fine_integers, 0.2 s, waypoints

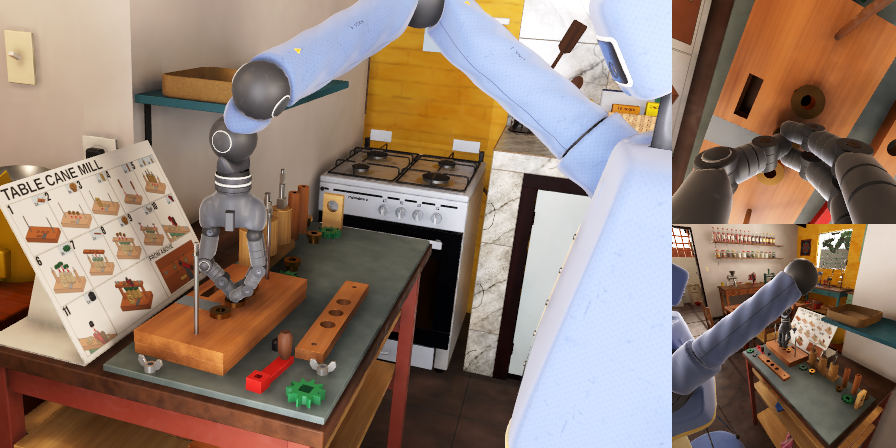R 659 161 80, -1 -1 -100, -85 -53 1, 0, tips 0 -3 173, 15 5 176, -15 6 176. Base. Camera -29 1018 573, 47 -82 -32, -85 -52 6
65936,16056,7993,27349,-15206,-80,0,0,-327,17329,1517,510,17569,-1517,618,17552,0,0,0

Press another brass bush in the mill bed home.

65803,15933,6199,27317,-15136,-159,0,0,1075,16629,1517,-790,17069,-1517,-378,17154,0,9,1
